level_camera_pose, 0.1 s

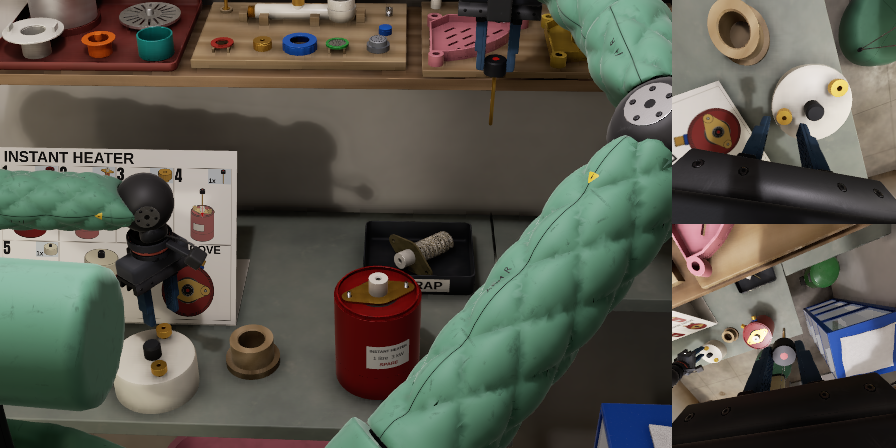R 212 656 1344, -1 100 0, 98 1 -17, 30. L -300 1066 1304, 0 100 0, -65 0 -76, 38. Camera 1182, -1 57 82, 100 2 0
R553664586499600500598501483030 L425767576500600500435500424038

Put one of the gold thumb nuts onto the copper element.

R553664586499600500598501483000
